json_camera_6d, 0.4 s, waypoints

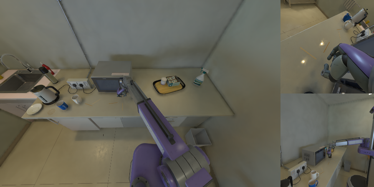R -184 36 993, 19 60 78, -97 23 6, 3, tips 18 32 104, 18 63 105, 6 36 87, -9 31 78, -19 32 70. Base. Camera 879, 0 -62 -78
{"arm": {"position": [-0.184, 0.036, 0.993], "rotation": [0.140, 0.770, -0.623, -0.972, 0.228, 0.063], "gripper": 0.003, "thumb": [0.018, 0.032, 0.104], "index": [0.018, 0.063, 0.105], "middle": [0.006, 0.036, 0.087], "ring": [-0.009, 0.031, 0.078], "little": [-0.019, 0.032, 0.070]}, "base": [0.000, 0.000, 0.000]}

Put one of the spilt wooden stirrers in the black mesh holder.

{"arm": {"position": [-0.183, 0.071, 1.029], "rotation": [0.120, 0.776, -0.619, -0.974, 0.212, 0.078], "gripper": 0.003, "thumb": [0.017, 0.032, 0.104], "index": [0.018, 0.064, 0.105], "middle": [0.006, 0.036, 0.087], "ring": [-0.009, 0.032, 0.077], "little": [-0.018, 0.032, 0.071]}, "base": [0.000, 0.000, 0.000]}
